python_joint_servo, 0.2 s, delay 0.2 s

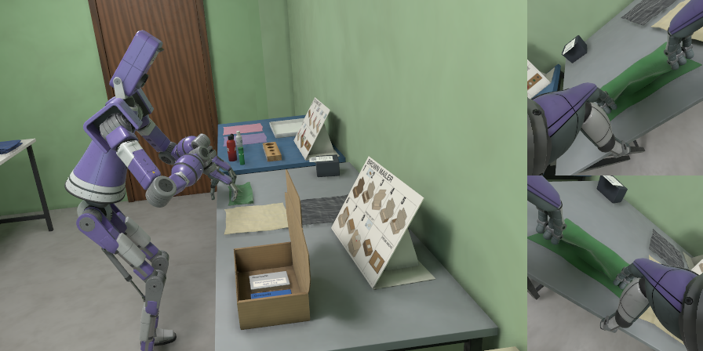R joints 55 34 -55 119 20 -91 61, 436 -87 30, -14 0 -99, 99 -2 -14, 70, tips 15 5 124, 21 89 126, 4 90 125, -13 89 121. L joints 47 27 -44 119 14 -94 49, 439 84 31, -14 0 -99, -99 2 14, 70, tips 15 -4 124, 21 -89 125, 4 -89 125, -12 -90 122. Torso joints 443. Base. Camera 483 -2033 779, 7 94 -33, 99 -10 -9
right.servo_j([0.965, 0.587, -0.961, 2.075, 0.344, -1.595, 1.061])
right.gripper.move(0.070)
right.move_thumb(0.015, 0.005, 0.124)
right.move_index(0.021, 0.089, 0.126)
right.move_middle(0.004, 0.090, 0.125)
right.move_ring(-0.013, 0.089, 0.121)
left.servo_j([0.818, 0.469, -0.761, 2.068, 0.252, -1.638, 0.850])
left.gripper.move(0.070)
left.move_thumb(0.015, -0.004, 0.124)
left.move_index(0.021, -0.089, 0.125)
left.move_middle(0.004, -0.089, 0.125)
left.move_ring(-0.012, -0.090, 0.122)
torso.move(0.443)
base.move(0.000, 0.000, 0.000)

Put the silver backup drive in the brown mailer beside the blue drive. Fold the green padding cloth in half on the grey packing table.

right.servo_j([1.015, 0.593, -0.949, 2.125, 0.398, -1.666, 1.071])
right.move_thumb(0.015, 0.004, 0.124)
right.move_ring(-0.013, 0.089, 0.122)
left.servo_j([0.855, 0.461, -0.741, 2.115, 0.287, -1.719, 0.847])
left.move_index(0.021, -0.090, 0.125)
